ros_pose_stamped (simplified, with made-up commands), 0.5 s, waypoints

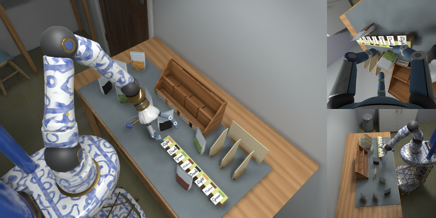R 414 -66 174, 9 -62 -78, 79 53 -32, 70, tips 0 -21 147, 32 19 146, -61 35 146. Base. Camera 47 -489 1078, 41 46 -79, 74 -67 0
pose: {position: {x: 0.4141, y: -0.0659, z: 0.1736}, orientation: {x: 0.403, y: 0.854, z: -0.274, w: 0.184}}
gripper: {position: 0.0700}
thumb: {thumb_x: 0.0000, thumb_y: -0.0212, thumb_z: 0.1465}
index: {index_x: 0.0322, index_y: 0.0187, index_z: 0.1463}
middle: {middle_x: -0.0612, middle_y: 0.0352, middle_z: 0.1463}
base: {forward: 0.0000, left: 0.0000, turn_left: 0.000}

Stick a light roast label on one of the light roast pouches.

pose: {position: {x: 0.4246, y: -0.0563, z: 0.1131}, orientation: {x: 0.237, y: 0.869, z: -0.396, w: 0.176}}
gripper: {position: 0.0698}
thumb: {thumb_x: 0.0000, thumb_y: -0.0212, thumb_z: 0.1462}
index: {index_x: 0.0320, index_y: 0.0184, index_z: 0.1463}
middle: {middle_x: -0.0615, middle_y: 0.0352, middle_z: 0.1460}
